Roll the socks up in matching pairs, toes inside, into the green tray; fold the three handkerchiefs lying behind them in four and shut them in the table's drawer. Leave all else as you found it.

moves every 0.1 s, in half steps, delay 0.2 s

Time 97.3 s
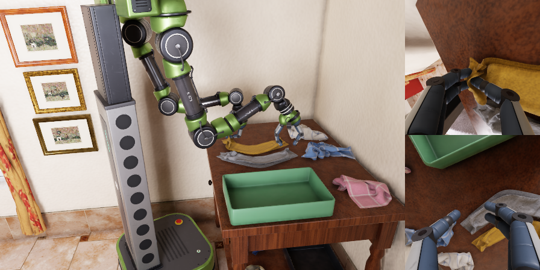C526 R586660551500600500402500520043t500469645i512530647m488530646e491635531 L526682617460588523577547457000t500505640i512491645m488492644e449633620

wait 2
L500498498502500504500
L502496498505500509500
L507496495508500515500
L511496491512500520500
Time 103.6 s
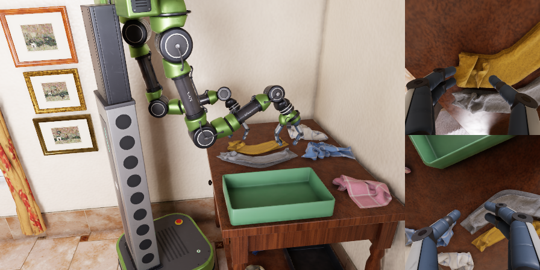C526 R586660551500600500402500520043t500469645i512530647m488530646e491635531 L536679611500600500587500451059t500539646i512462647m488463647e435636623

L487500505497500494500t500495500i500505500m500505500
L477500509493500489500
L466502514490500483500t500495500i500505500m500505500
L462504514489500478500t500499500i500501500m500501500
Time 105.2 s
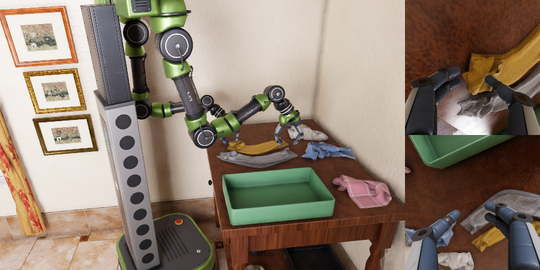C526 R586660551500600500402500520043t500469645i512530647m488530646e491635531 L528687614526595485583470453044t500531645i512470647m488471646e412637623

hold
hold
hold
L498500498
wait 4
L500502500
L500506500
L500510500
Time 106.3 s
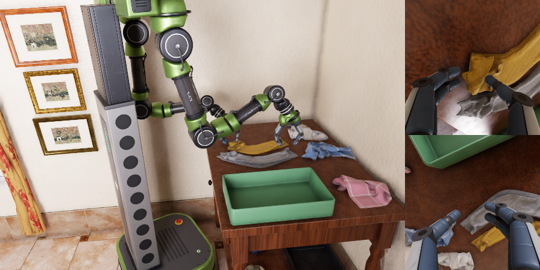C526 R586660551500600500402500520043t500469645i512530647m488530646e491635531 L528687614526595485583470453044t500531645i512470647m488471646e412637623

L498512500
L498512500
L498510500
L498512500
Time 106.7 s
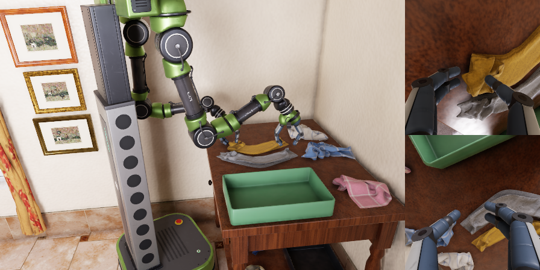C526 R586660551500600500402500520043t500469645i512530647m488530646e491635531 L528688614526595485583470453044t500531645i512470647m488471646e412637623

L498512500
L498512500
L498498500
hold
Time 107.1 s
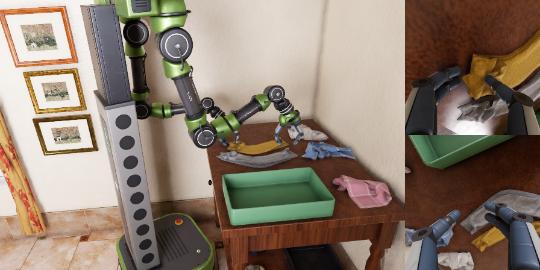C526 R586660551500600500402500520043t500469645i512530647m488530646e491635531 L528690614526595485583470453044t500531645i512470646m488471646e413637623

Lm500498501
hold
hold
hold
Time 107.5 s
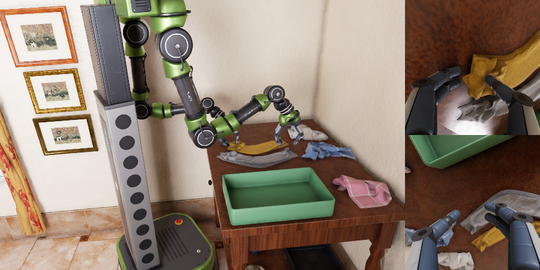C526 R586661551500600500402500520043t500469645i512530647m488530646e491635531 L528690614526595485583470453043t500531645i512471646m488471646e413637623

L500500500502500502500t500496500i500504500m500503500
L502502498502500504500t500488497i500509498m500509498
L504502498502500502500t500476492i500519495m500519495
L504502497498500498500t500468486i500526491m500526491
L504500497497500492500t500474488i500522492m500523492
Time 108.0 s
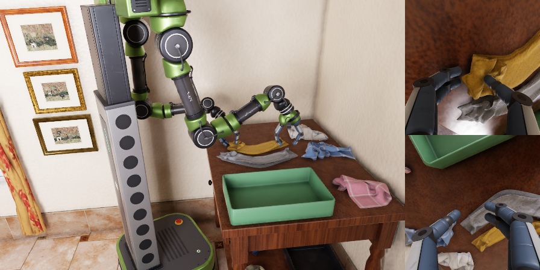C526 R586660551500600500402500520043t500469645i512530647m488530646e491635531 L528690614525596486583471453037t500527645i512474646m488473646e413637623

L504500497495500489500t500485494i500515495m500515495
L502500496494500487500t500494499i500508498m500509498
L502500498494500487500t500497501i500506500m500506500
L502500498493500489500t500500502i500503500m500503500
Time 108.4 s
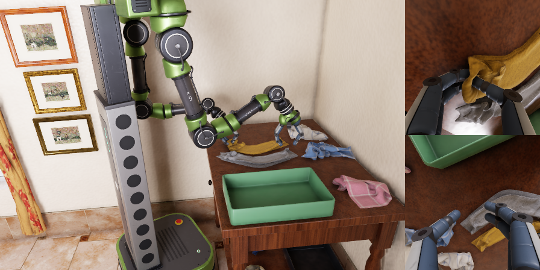C526 R586660551500600500402500520043t500469645i512530647m488530646e491635531 L529690614527595485583469453000t500505637i512491641m488491642e413637623

L502498498497502496500t500501502i500502500m500502500
L502496496503502506500t500503503i500500501m500500501
L502494496512502520500t500507504i500496502m500496502
L504492497516500530500t500510505i500493503m500493503
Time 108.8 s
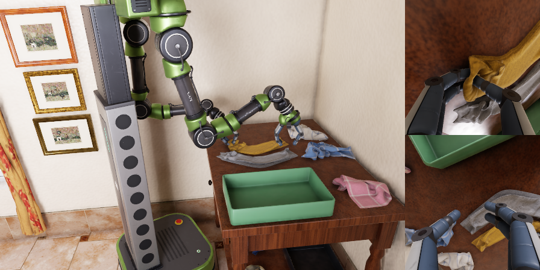C526 R586660551500600500402500520043t500469645i512530647m488530646e491635531 L530690613533593482581463454000t500507640i512491643m488491644e412637623

L504490497520500537500t500508503i500494502m500494502
L504490497521498539500
L504490497523498539500t500501500m500499500
L504490497523498539500
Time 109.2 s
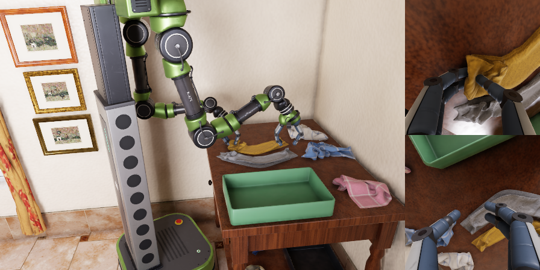C526 R586660551500600500402500520043t500469645i512530647m488530646e491635531 L530690613521597488584476451013t500515645i512485646m488486646e417637623

L504490497523500539500
L506490497523500539500m500501500
L506492497521500539500t500496499i500503499m500503499
L504492498517500528500t500493497i500505498m500506498
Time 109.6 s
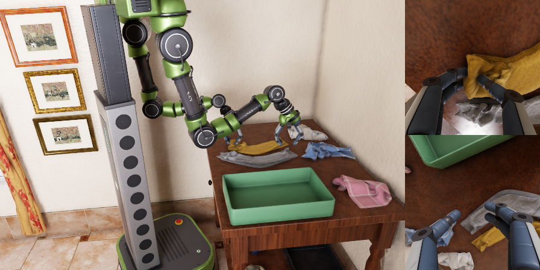C526 R586660551500600500402500520043t500469645i512530647m488530646e491635531 L530689613500600500587500451015t500517645i512484646m488485647e429637623

Lt500492497i500507498m500507498
L498496500t500495498i500504499m500504499
Lt500495499i500504499m500504499
Lt500487494i500511496m500511496
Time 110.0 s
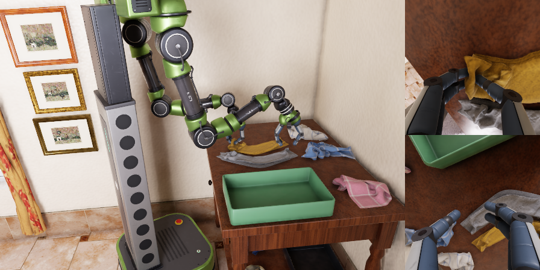C526 R586661551500600500402500520043t500469645i512530647m488530646e491635531 L531688612483598510585520451005t500511643i512488645m488489645e439635622

Lt500478487i500518491m500518491
Lt500478486i500519491m500519490
hold
Lm500518491
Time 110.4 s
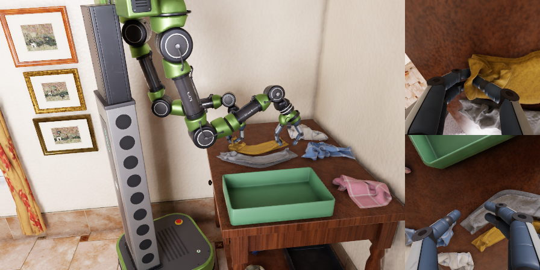C526 R586660551500600500402500520043t500469645i512530647m488530646e491635531 L531688612482598510585521451000t500505641i512493644m488494644e440635622

Lt500480488
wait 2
L494492503
L489486507498500498500
L483478510497500496500
L476474513495498493500
L470474516495498491500
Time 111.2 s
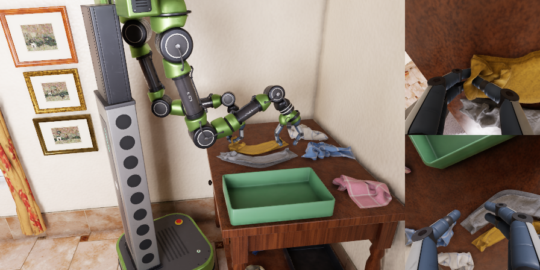C526 R586660551500600500402500520043t500469645i512530647m488530646e491635531 L530686613483598510585520451000t500505641i512493644m488494644e439635622

L468478518495500491500
L465488520495500489500
L465496522493500489500
L463502524492500487500
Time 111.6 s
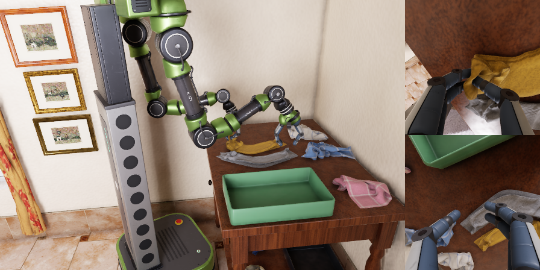C526 R586660551500600500402500520043t500469645i512530647m488530646e491635531 L526683615487599507586515451000t500505641i512493644m488494644e434636623

L463506524492500487500
L461508523492500485500
L463512522494500485500
L465516520495500489500
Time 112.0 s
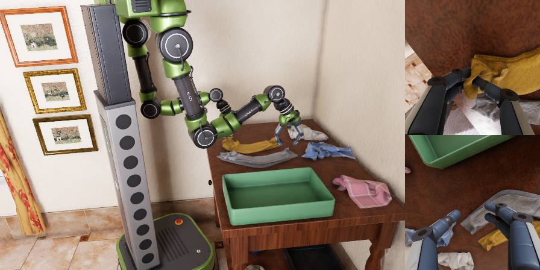C526 R586660551500600500402500520043t500469645i512530647m488530646e491635531 L521683619494600503587507451000t500505641i512493644m488494644e425637624

L470520516497500494500
L474522513
L481520510
L487514506
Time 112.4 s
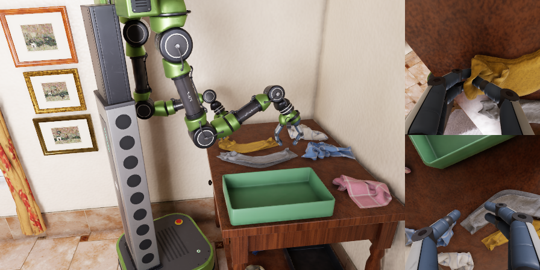C526 R586660551500600500402500520043t500469645i512530647m488530646e491635531 L516686622499600500587501451000t500505641i512493644m488494644e416637623

hold
hold
hold
hold
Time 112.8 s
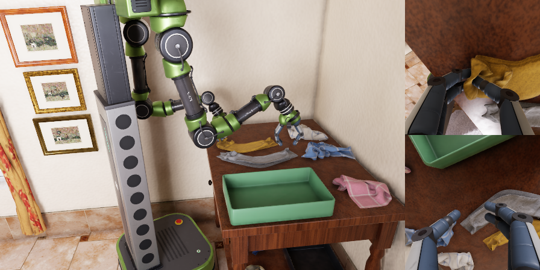C526 R586660551500600500402500520043t500469645i512530647m488530646e491635531 L515688623499600500587500451000t500505641i512493644m488494644e414637623

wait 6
L500496500502500504500
L500492498505500511500
L502488496512500520500
L504486497515500526500
L509482495518500532500
L509482493520500535500
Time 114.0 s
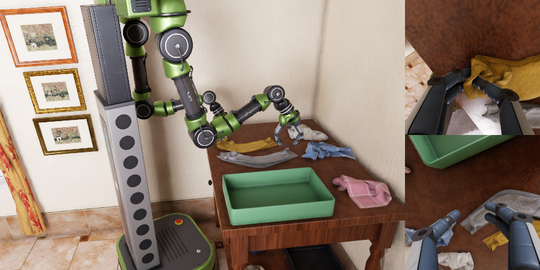C526 R586660551500600500402500520043t500469645i512530647m488530646e491635531 L515687622495600502587505451000t500505641i512493644m488494644e416637623

L511482493522500537500
L511482493522500537500
L511484491522500537500
L511484491522500537500
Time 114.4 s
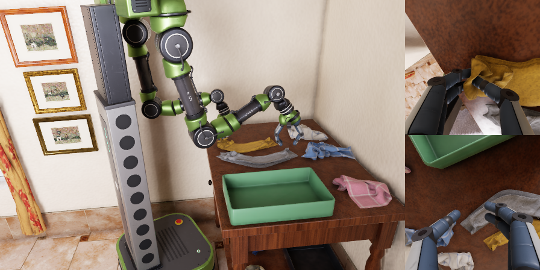C526 R586660551500600500402500520043t500469645i512530647m488530646e491635531 L516685622478597512584526452000t500505641i512493644m488494644e428637623

L513486492522500537500
L513488492521500539500
L515490490521500539500
L515490490522500537500
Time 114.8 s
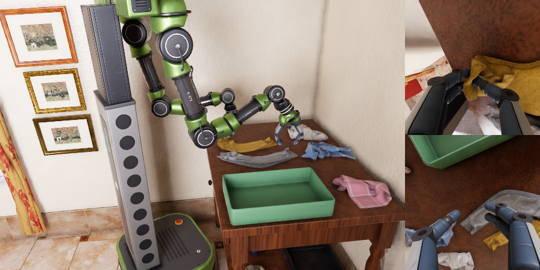C526 R586660551500600500402500520043t500469645i512530647m488530646e491635531 L517683621459588523577547456000t500505641i512493644m488494644e441635622

L515490490520500535500
L515492490520500533500m500518491
L513494492517500528500
L511496493513500524500
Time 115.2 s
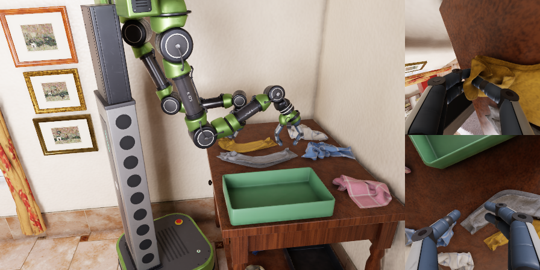C526 R586660551500600500402500520043t500469645i512530647m488530646e491635531 L520681620442575533565566463000t500505641i512493644m488494644e454631619

L504496497508500515500t500479488i500518491
hold
hold
Lt500479487
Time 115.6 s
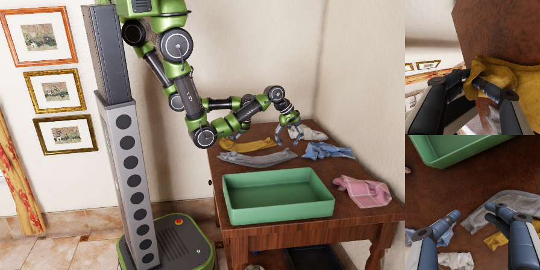C526 R586660551500600500402500520043t500469645i512530647m488530646e491635531 L522680619432563538555578469000t500505641i512494644m488494644e464626616

Lm500519490
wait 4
L498498502
hold
hold
L496500503497500496500
L491502505493500489500
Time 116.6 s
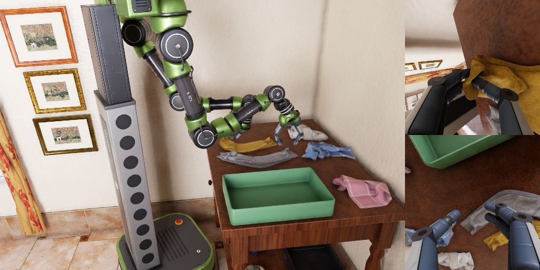C526 R586660551500600500402500520043t500469645i512530647m488530646e491635531 L522680619432562539554578469000t500505641i512493644m488494644e465626616

L487504508488500480500
L483504510485500472500
L480506512482500468500
L480506512480500465500
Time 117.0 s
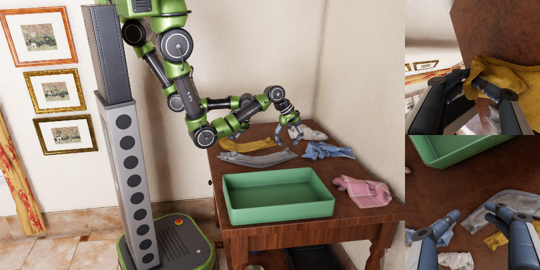C526 R586661551500600500402500520043t500469645i512530647m488530646e491635531 L521681619436568536559574467000t500505641i512493644m488494644e462627617

L482508512480500463500
L483508510480500463500
L483510510478500463500
L485510510478500463500
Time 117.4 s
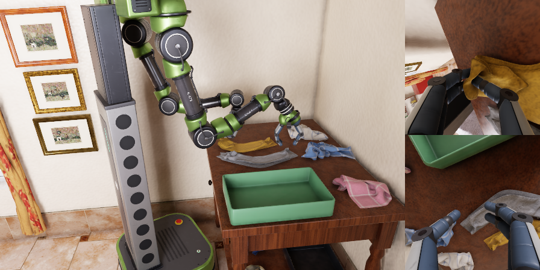C526 R586660551500600500402500520043t500469645i512530647m488530646e491635531 L519682621450582528571558460000t500505641i512493644m488494644e450632620

L485512510479500461500
L487512510479500461500
L487512508479500461500
L487514506478500463500
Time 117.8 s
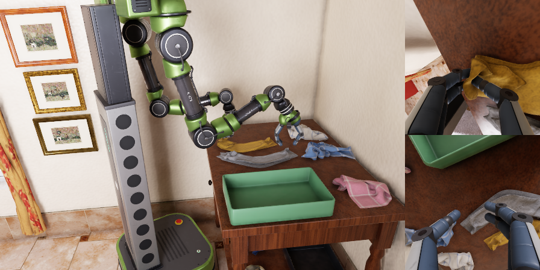C526 R586660551500600500402500520043t500469645i512530647m488530646e491635531 L517684622467593518581537454000t500504641i512493644m488494644e437636623

L489514507480500463500
L489514505482500466500
L491512505484500470500
L493510505487500476500
